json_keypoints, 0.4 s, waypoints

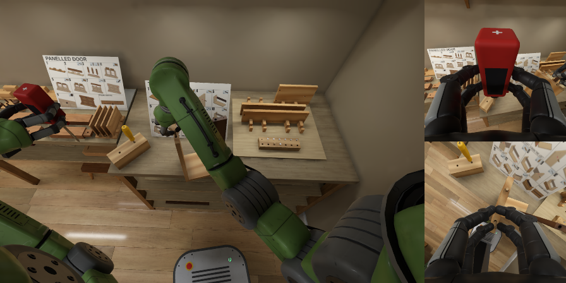R 517 72 1159, 28 14 -95, 46 -89 0, 0, tips 19 -6 146, 18 7 146, -18 10 147, -18 -10 147. L 505 371 1286, 88 -32 -34, -34 -94 0, 35, tips 19 25 146, 18 -25 145, -18 -25 145, -18 25 146. Base. Camera 104 -7 1666, 55 -8 -83, -13 -99 0
{"right": {"points": [483.0, 54.5, 1273.2, 512.0, 80.6, 1159.3, 521.3, 62.9, 1159.3], "thumb": [18.8, -5.5, 146.3], "index": [18.4, 7.4, 146.1], "middle": [-18.4, 9.8, 147.2], "ring": [-18.4, -10.1, 147.2]}, "left": {"points": [399.6, 410.1, 1327.5, 496.0, 345.8, 1286.2, 514.7, 397.1, 1286.1], "thumb": [19.1, 25.2, 146.3], "index": [18.4, -25.4, 145.3], "middle": [-18.4, -25.4, 145.0], "ring": [-18.4, 25.2, 146.2]}, "base": [0.0, 0.0, 0.000]}

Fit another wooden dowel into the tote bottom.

{"right": {"points": [483.4, 54.4, 1270.4, 512.3, 80.5, 1156.4, 521.7, 62.6, 1156.5], "thumb": [18.8, -3.5, 145.0], "index": [18.4, 4.1, 144.8], "middle": [-18.4, 3.2, 144.8], "ring": [-18.4, -3.7, 144.0]}, "left": {"points": [399.2, 409.9, 1328.2, 498.3, 352.6, 1286.9, 511.9, 389.9, 1286.9], "thumb": [18.9, -12.0, 128.2], "index": [15.4, 25.6, 112.3], "middle": [-21.4, 24.6, 114.0], "ring": [-22.4, -24.8, 116.2]}}
